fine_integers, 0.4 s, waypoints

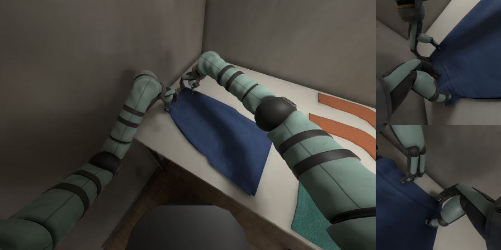R 712 2 787, 0 0 -100, 65 76 0, 47, tips 13 10 104, 18 69 105, 3 69 105. L 615 76 787, 0 0 -100, -88 48 0, 48, tips 12 -9 104, 18 -69 105, 3 -69 105. Base. Head 0 42. Camera 214 0 1233, 54 0 -84, 0 -100 0
71223,171,78694,10809,29469,42,4701,1274,958,10449,1764,6934,10546,329,6902,10547,61517,7644,78724,-16064,26949,43,4776,1231,-902,10438,1772,-6936,10544,319,-6939,10545,0,0,0,-10,7317

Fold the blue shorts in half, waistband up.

71243,179,78211,10810,29469,39,4692,1288,925,10450,1760,6954,10546,327,6912,10545,61543,7589,77941,-16063,26948,43,4729,1237,-972,10436,1767,-6903,10540,323,-6958,10548,4,5,5,-10,7317
